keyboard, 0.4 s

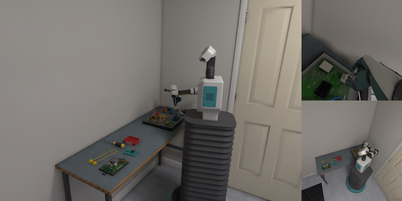R 281 786 2277, 1 100 -1, 52 0 85, 13, tips 15 27 125, 15 67 125, 7 43 74, -10 40 66, -22 39 59. Base. Camera 888, 0 31 95, 100 -1 0

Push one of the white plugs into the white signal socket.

> d2 f1 s4 x13 thumb 0 10 0 index 1 -9 0
